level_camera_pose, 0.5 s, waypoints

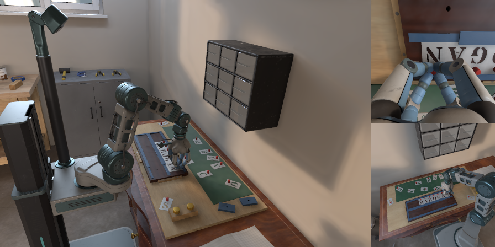R -4 725 1032, 0 100 0, 39 0 92, 7, tips 0 -11 158, 12 0 158, 0 14 158, -13 0 157. Base. Camera 775, 2 43 90, 100 -4 0
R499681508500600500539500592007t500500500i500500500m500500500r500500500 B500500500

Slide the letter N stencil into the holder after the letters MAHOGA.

R497681512500600500539500592000i499500499m500499499r501500499
